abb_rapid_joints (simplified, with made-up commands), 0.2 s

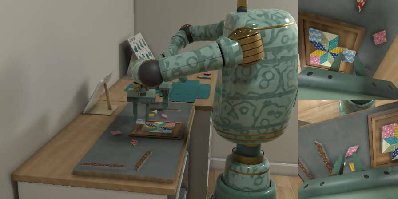R joints 90 49 -109 125 97 -86 -75, 362 -195 72, 0 1 -100, 2 100 1, 26. L joints 80 11 -93 89 105 -101 19, 440 -3 72, 0 0 -100, 100 -2 0, 36. Torso joints 348. Base. Camera 179 1568 594, 14 -95 -27, -99 -15 1
T_ROB_R: MoveAbsJ [89.7,49.1,-108.9,124.8,97.4,-86.5,-74.7], v10, fine, tool0;
T_ROB_R: g_MoveTo 26.3;
T_ROB_L: MoveAbsJ [80.4,11.0,-93.3,89.0,105.3,-100.6,19.2], v10, fine, tool0;
T_ROB_L: g_MoveTo 36.3;
Set_torso [348.2];
Set_base [0.0,0.0,0.0];

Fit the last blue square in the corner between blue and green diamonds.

T_ROB_R: MoveAbsJ [88.7,58.0,-108.5,122.9,97.0,-84.9,-86.0], v300, fine, tool0;
T_ROB_L: MoveAbsJ [80.3,5.0,-94.0,85.7,105.3,-100.6,21.6], v200, fine, tool0;
T_ROB_L: g_MoveTo 31.4;
Set_base [-0.1,-0.1,0.0];
